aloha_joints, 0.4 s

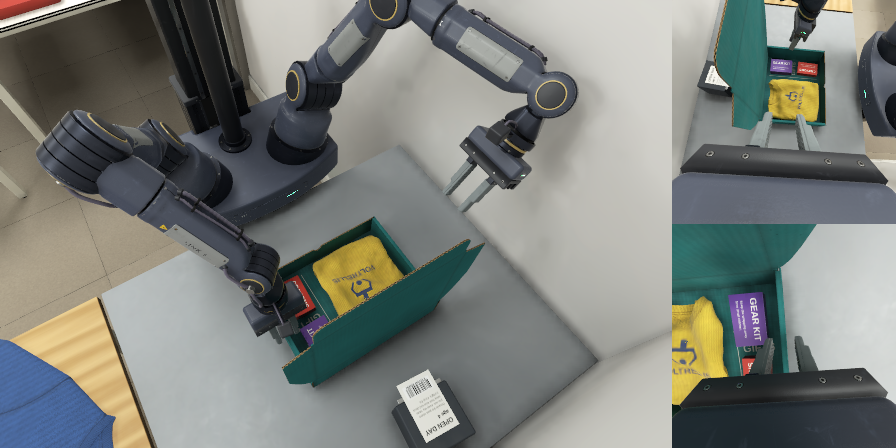R joints -6 39 7 106 -51 35 51, 504 -131 94, 26 1 -97, 1 -100 0, 30. L joints -5 29 -24 63 27 94 -106, 526 241 344, 0 -60 -80, -100 0 0, 33. Torso joints 474. Base. Camera 781 -181 985, -43 27 -86, 52 85 0
[-0.083, 0.507, -0.420, 1.107, 0.478, 1.645, -1.854, 0.30, -0.099, 0.676, 0.130, 1.850, -0.897, 0.603, 0.883, 0.27, 0.474, 0.000, 0.000, 0.000]

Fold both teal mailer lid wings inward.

[-0.072, 0.544, -0.411, 1.054, 0.495, 1.664, -1.839, 0.30, 0.049, 0.537, 0.266, 1.899, -0.828, 0.597, 0.537, 0.27, 0.474, 0.000, 0.000, 0.000]
